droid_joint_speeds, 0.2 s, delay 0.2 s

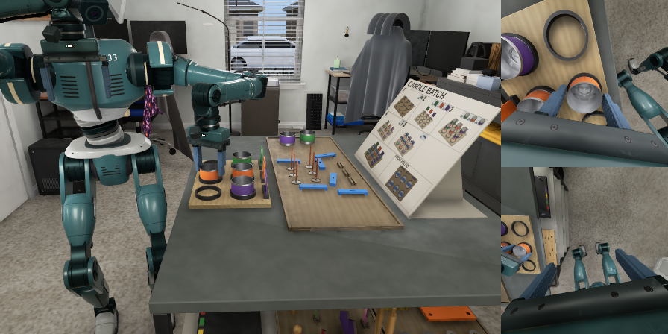R joints 120 13 -91 85 -61 98 -106, 416 1 275, 0 0 -100, 0 -100 0, 110. L joints 71 64 -71 113 -97 95 0, 413 299 48, -1 1 -100, -72 -69 0, 65. Torso joints 366. Base. Camera 1312 128 430, -88 28 -38, 31 95 0

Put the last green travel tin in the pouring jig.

[0.00, -0.01, 0.00, 0.00, 0.00, 0.00, 0.00, 0.00, 0.13, 0.44, 0.20, 0.14, 0.28, 0.19, -0.26, 0.33, 0.000, 0.000, 0.000, 0.00]
